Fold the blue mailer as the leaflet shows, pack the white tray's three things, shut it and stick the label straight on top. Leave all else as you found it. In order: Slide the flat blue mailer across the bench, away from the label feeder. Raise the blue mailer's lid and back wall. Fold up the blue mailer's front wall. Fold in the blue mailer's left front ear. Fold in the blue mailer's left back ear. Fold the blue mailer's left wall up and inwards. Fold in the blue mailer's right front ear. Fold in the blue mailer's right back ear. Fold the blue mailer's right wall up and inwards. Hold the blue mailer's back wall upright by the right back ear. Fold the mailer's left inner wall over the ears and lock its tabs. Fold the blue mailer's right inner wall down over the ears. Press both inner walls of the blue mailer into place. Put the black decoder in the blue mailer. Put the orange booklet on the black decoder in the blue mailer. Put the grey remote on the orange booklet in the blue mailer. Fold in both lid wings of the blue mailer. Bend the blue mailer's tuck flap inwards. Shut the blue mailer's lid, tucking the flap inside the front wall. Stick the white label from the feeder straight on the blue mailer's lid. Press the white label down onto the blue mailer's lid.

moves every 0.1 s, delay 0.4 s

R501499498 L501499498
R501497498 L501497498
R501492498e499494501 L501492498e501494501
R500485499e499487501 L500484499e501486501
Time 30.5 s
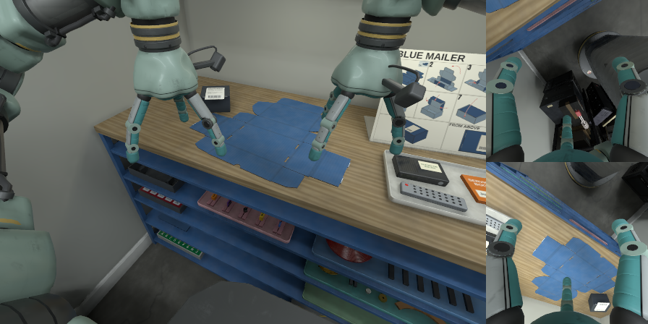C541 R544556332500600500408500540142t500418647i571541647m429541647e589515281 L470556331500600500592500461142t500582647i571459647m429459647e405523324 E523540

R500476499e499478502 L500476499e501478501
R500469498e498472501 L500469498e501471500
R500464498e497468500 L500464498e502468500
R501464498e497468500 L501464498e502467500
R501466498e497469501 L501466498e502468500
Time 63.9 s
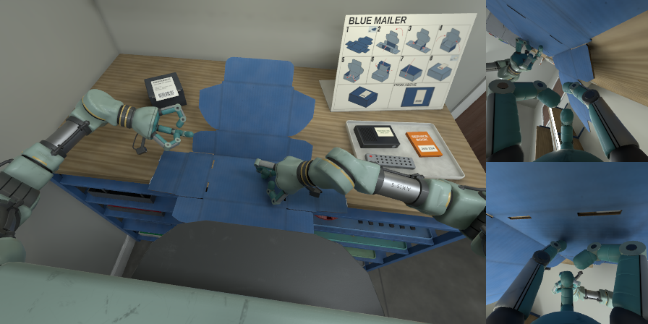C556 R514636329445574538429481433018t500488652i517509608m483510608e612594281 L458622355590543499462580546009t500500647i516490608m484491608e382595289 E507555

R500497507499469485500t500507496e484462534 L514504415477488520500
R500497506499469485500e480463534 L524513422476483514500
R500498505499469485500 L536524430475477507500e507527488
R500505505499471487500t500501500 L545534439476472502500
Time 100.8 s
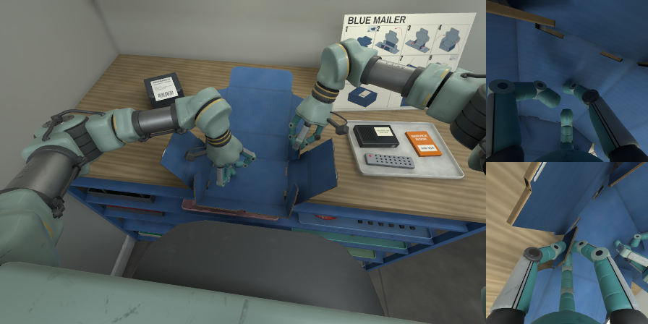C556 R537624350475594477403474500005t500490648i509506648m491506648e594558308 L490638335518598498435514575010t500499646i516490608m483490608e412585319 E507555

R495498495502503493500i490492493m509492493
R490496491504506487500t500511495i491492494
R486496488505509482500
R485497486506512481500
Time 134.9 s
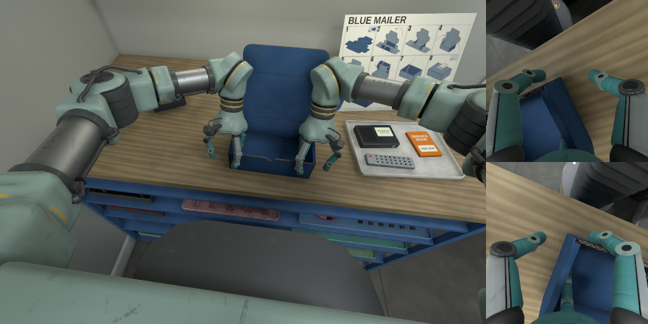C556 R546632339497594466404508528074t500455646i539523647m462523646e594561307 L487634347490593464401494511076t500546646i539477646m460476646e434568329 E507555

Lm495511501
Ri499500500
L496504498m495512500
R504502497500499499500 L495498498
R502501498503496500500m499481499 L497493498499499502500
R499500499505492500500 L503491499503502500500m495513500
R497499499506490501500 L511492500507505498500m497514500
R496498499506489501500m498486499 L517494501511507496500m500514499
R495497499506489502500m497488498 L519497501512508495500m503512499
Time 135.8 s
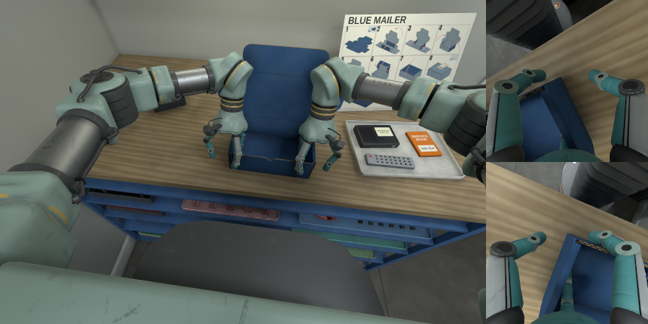C556 R546632338498594467404507526073t500455646i539522647m462521646e595561307 L486633346490592463401494511077t500546646i539477646m459475647e434568329 E507555

R496496499m498493499 L516498501509506496500m503509498
Rm498499499 L510498500506504497500m503504498
Rm500509501 Lm503496499
R499498499501499500500m501514501 Lm502491500
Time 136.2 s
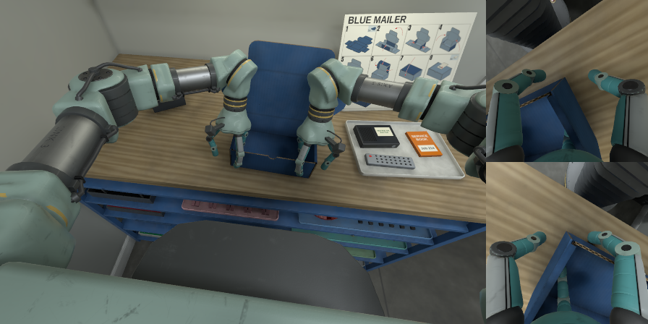C556 R545632339500596473401504515071t500455646i539522647m460507646e595561306 L490632347491595472402496517076t500546646i539477646m455486647e434567329 E507555

R499499499m501513501 Lm501490501
Rm502510501 Lm502491501
R500499499499501499500 L500499500499499501500
R506498502493506497500 L501501505495497505500
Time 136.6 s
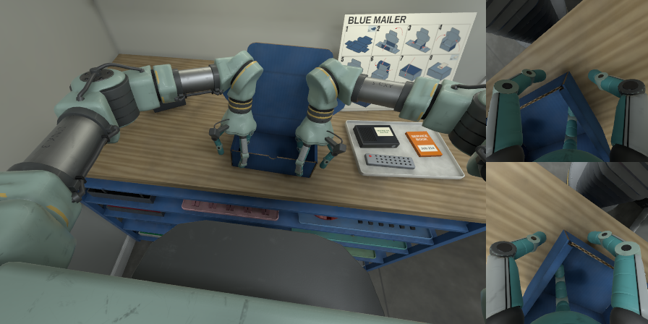C556 R544632339500597475401503511072t500455646i539522647m459509646e595560307 L493632347492597477402497520073t500546646i539477646m459488646e435567329 E507555

R512498505488510495500 L502501511491496509500
R515496505488510495500 L500500511491496509500
R514495502 L497499508
R513493498 L494499503
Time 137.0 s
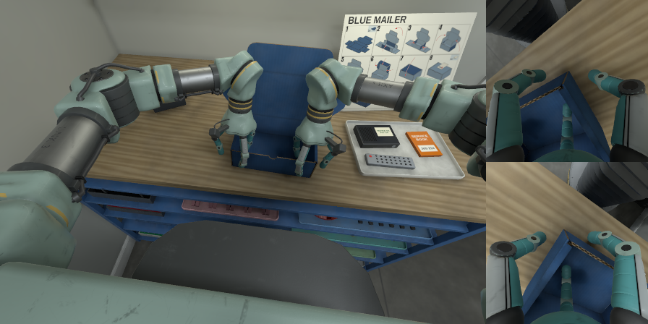C556 R544632339500597474401504512074t500455646i539522647m461522647e595560307 L493632348491597475402496519075t500546646i539477646m461477647e436567330 E507555

R511492496499502499500 L493498500
R510494495500504500500 L493498500
R508496495500506500500 L493499500
R507500496500509500500 L494499500500499500500m500503499
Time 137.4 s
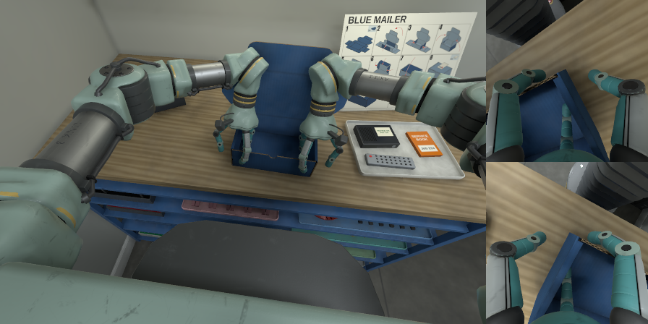C556 R549631340502593464402509520074t500455646i539522647m461523647e592559308 L492632350485593467402490517075t500546646i539477646m461477647e443565330 E507555

R505504496500511500500 L495499500500498500500
R504506496500510499500m501494499
R503508496m501493499 Lm501507500
R503508496500505499500m500490499
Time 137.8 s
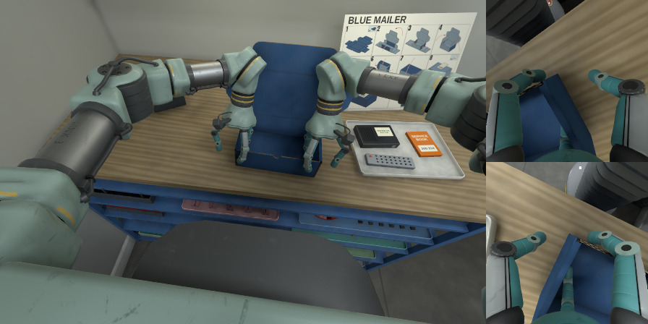C556 R551630339500593464403509523075t500455646i539522647m461526647e595558307 L491632351485593467402490517076t500546646i539477646m461474647e443565330 E507555

R503507497m499489500 Lm502509500
Rm498488501 Lm503510500
R503505497i500501500m497487501 Lm503511500
Rm497486501 Lm503512499
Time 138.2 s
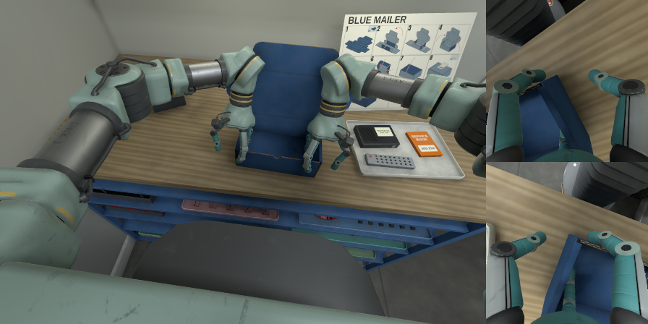C556 R552631339497594465406509532075t500455646i539522647m463530645e597560306 L491632351486593467402491516078t500546646i539477646m460471646e442565330 E507555

Rm496485501 Lm504513499
Rm496484501 Lm504514499
Rm495483501 Lm504515499
R504503497i499501500m495483501
R504500497m495482501 L497499500501497501500m503516499
R505497497498501497500m494481500 L498499500501495502500m503517499
R506495497497502496500m495483500 L497499500501494503500
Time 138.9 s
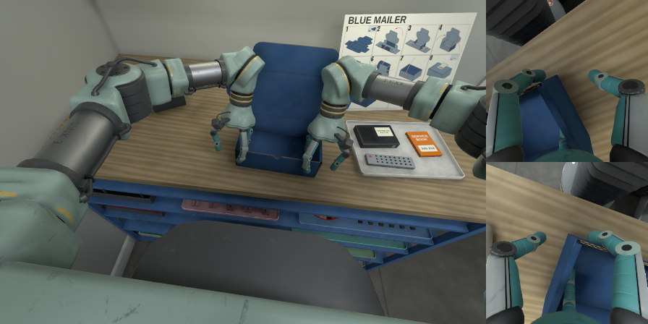C556 R551632339496594466406508532075t500455646i540522647m464528646e598561305 L491632351486593467402491516077t500546646i539477646m461472647e442565330 E507555

R507493497497502495500m495482499 L496499500500494504500m503518498
R509493497498503495500i500499500m496481499 L495499500500494505500m503519498
R509493497498503495500m497480498 L494499500501494505500
R510495497498504495500m498478498 L493499500501494505500m503520498
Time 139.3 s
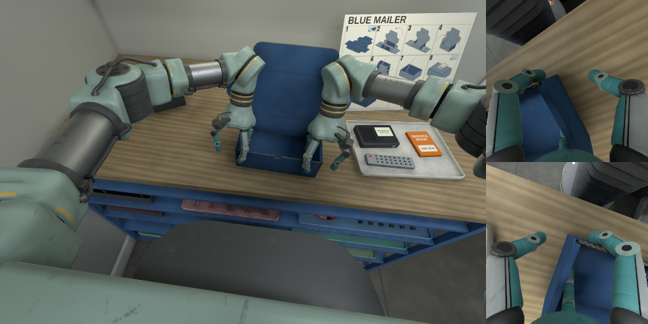C556 R552631339497594465406509532075t500455646i539523647m462527647e597560306 L491632351486593467401490514076t500546646i539477646m462473647e442565330 E507555

R509498497498504495500m499479497 L494499500501494505500m502520498
R509502497m500478497 L493499500m502521498
R508505498500504496500m501477497
R507507498500504497500m502475496 Lm502523497
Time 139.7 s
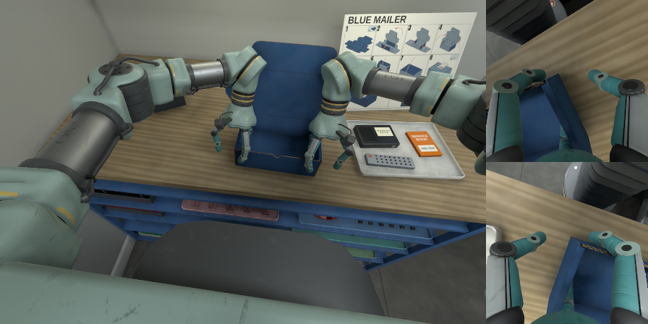C556 R553629338499593463406512532077t500455646i539523647m458526648e597559306 L491632350485593466401488511076t500546646i540477646m462473647e443565330 E507555

R506508499500503497500m502474496 Li498500501m501526497
Rm501473496 Lm501527497
Rm501473496 Lm503526497
Rm500473496 Li497501500m503526496
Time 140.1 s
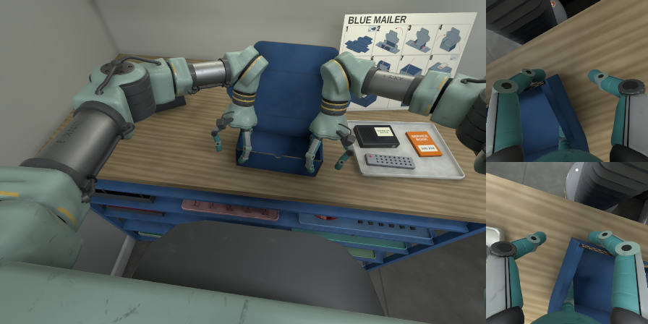C556 R554630338501593462407514533077t500455646i539522647m459528647e596558306 L491631350483593466401486509077t500546646i540477646m462471647e444564330 E507555

R507503497m500472496 Lm503527496
Lm503528496
Rm499471496 Lm503529496
R507502497499503498500 L493500501i497501499
R503502498501499499500m499470496 L498500500502499500500m503530495
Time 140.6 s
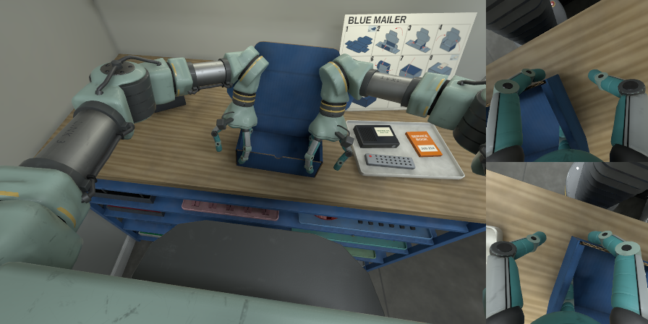C556 R553631338501593463406514532075t500455646i539522647m462526646e596559306 L492632350483593466401486509077t500546646i540477647m462471647e444564330 E507555

R500502499504495501500 L503500499504503497500m503531495
R496502500506491503500m499470496 L508500498505506494500i497500500m503531495
R494501501508489504500m499473496 L511500498506507493500m502530494
R492500502508488505500m498477496 L513499497506508492500
R491500502508488504500m499481496 L513499497506508492500i501500500m500522494
R493500502506492503500m499487497 L509499498m500515496
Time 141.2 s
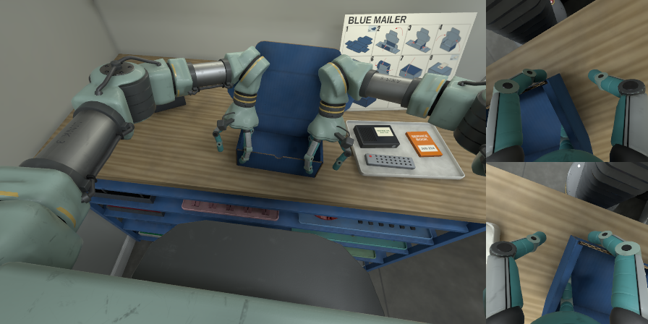C556 R552631339501594466404510527073t500455646i539522647m461517646e596559306 L493632350485594469401489513073t500546646i538478646m462480646e443565330 E507555

Rm500493498 Li502499500m500507498
Rm500499500 Li502499500m500501500
Rm500504501 L500499499501500499500m499496502
Rm500507501 Lm498493503
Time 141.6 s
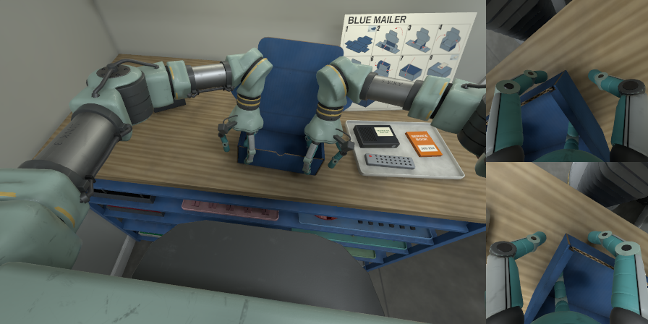C556 R550632340500597474401504515072t500455646i539522647m458501644e598560305 L498632350491597476402496522070t500546646i537478646m460500642e442566330 E507555

Rm500508501 Lm498490503
Rm501514502 Lm499485503
R500496499503499500500t500497500i502502500m499515502 L500495498m500486502
R502486500514499500500t500489500i509506500m492516501 L502477500m500490501
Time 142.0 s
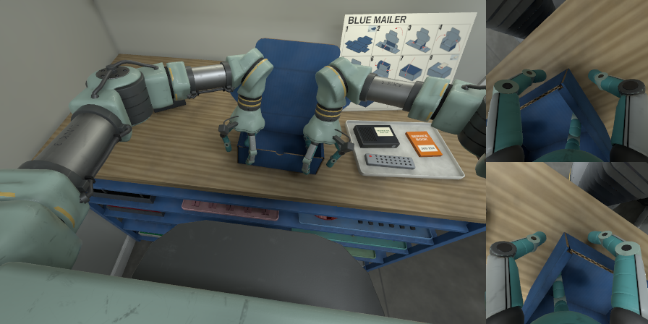C556 R549632340499597475401503514072t500455646i539522647m458501644e598560305 L498632350492597477403497522071t500546646i539477646m460500643e441566330 E507555

R505471501525498500500t500481500i517510500m485518500 L503455501500499500500m502492500
R508451501525497500500 L498438502
R513438499517496500500t500490500 L488431500502499498500
R530441499508495500500m497503500 L470436499506498495500e458468498
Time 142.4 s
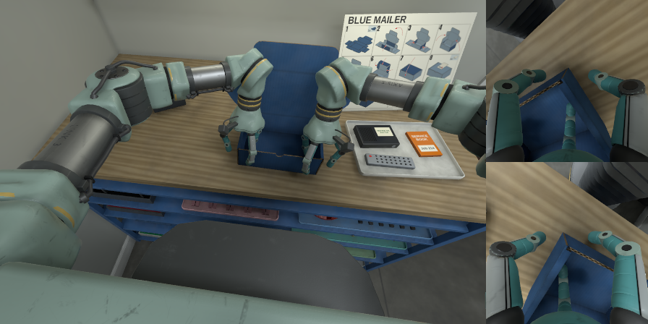C556 R549632340500597477401503513076t500454646i540523647m458517646e598560305 L498632350492597477403497522074t500546646i539477646m459484646e441566330 E507555

R548454499502495500500 L453445499510497491500e436479492
R564471501500495500500 L439455499513497489500
R572485505500495500500 L433461499514497487500
R574497514500495500500 L431464498515497487500
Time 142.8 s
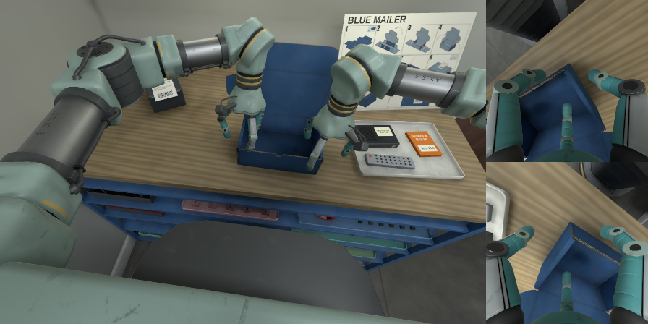C556 R553616342500600500400500510113t500436647i556532647m444532646e608550298 L496612351494598479402498521074t500546646i539477646m461478646e436554331 E507555

R573505524500495500500 L434467497514497488500
R568512536500496500500 L451475497510497491500
R560515542500496499500 L471485498
R542513533
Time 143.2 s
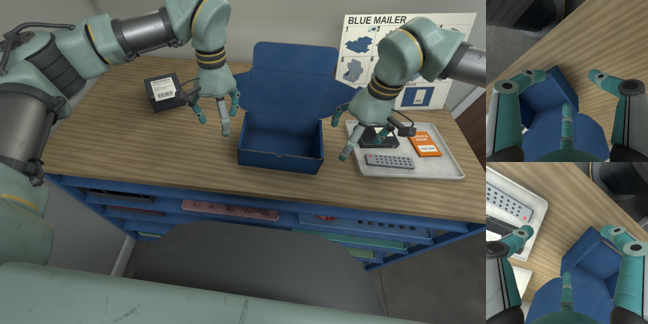C556 R574609343500600500400500504113t500435647i556532647m444532647e619545288 L478599351507600494402508518074t500546646i539477646m461478646e411551325 E507555

R524508520 L496498500501500500500
R510502508
hold
R500498499
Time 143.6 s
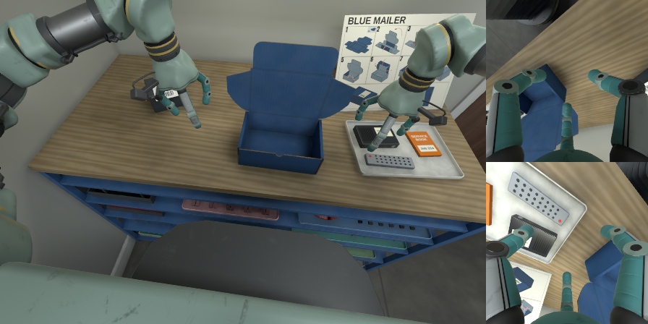C556 R592613354499600500400499501113t500435647i556532647m444532647e620546288 L466593351515599502402514517074t500546646i539477646m461478646e397550319 E507555

hold
hold
hold
hold
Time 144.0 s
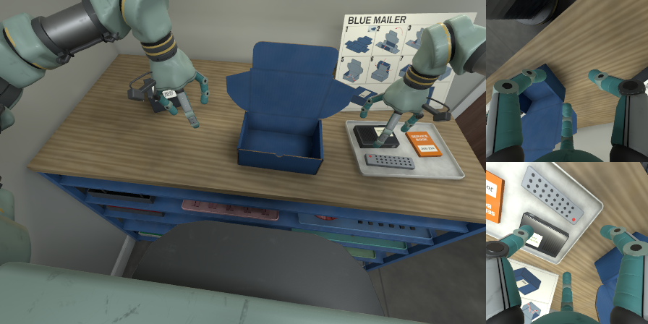C556 R596614357500600500400500499113t500435647i556532647m444532647e618547290 L466593351515599503402514517074t500546646i539477646m461478646e396550318 E507555

B503497500
B512489500
B523479500
B530473500
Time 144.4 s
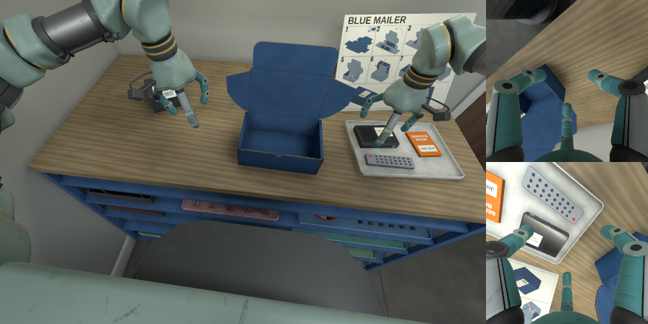C556 R596614357500600500400500500113t500435647i556532647m444532647e618547290 L466593351515599503402514517074t500546646i539477646m461478646e396550318 E507555

B530474499
B523481499
hold
hold
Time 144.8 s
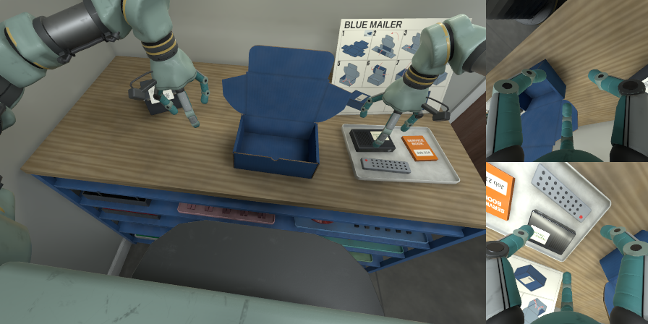C555 R597613358501600501400501500113t500435647i556532647m444532647e619548291 L467593352515599503403514517074t500546646i539477646m461478646e397550319 E507555

hold
hold
hold
R506506505499500501500
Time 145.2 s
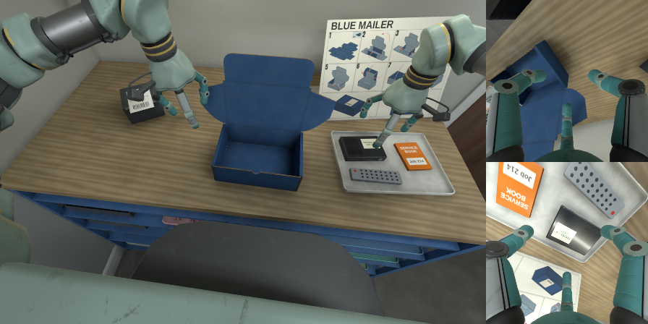C556 R594615356500600500400500500113t500435647i556532647m444532647e616547287 L464593349514599503402513517074t500546646i539477646m461478646e392550314 E507555

hold
hold
hold
hold
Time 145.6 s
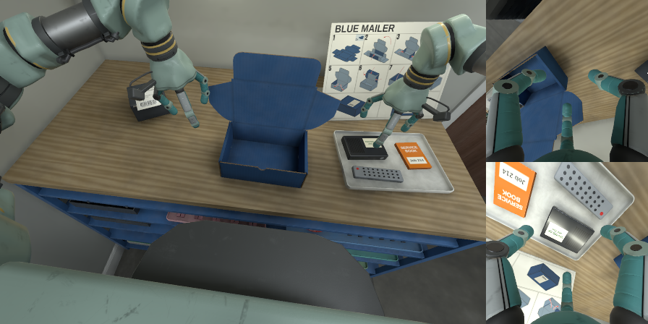C556 R596614358500600500400500500113t500435647i556532647m444532647e618547291 L466593352515599503402514517074t500546646i539477646m461478646e397550318 E507555

hold
hold
hold
hold
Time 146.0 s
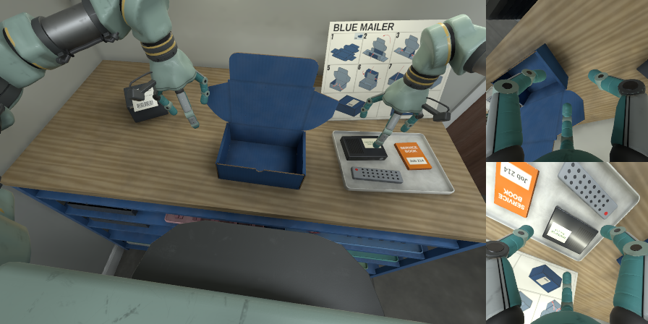C556 R596614357500600500400500499113t500435647i556532647m444532647e618547290 L465593351514599503402514517074t500546646i539477646m461478646e396550317 E507555

R500517501t500502500i498499500m502499500
R501535502
R501551503
R501555503
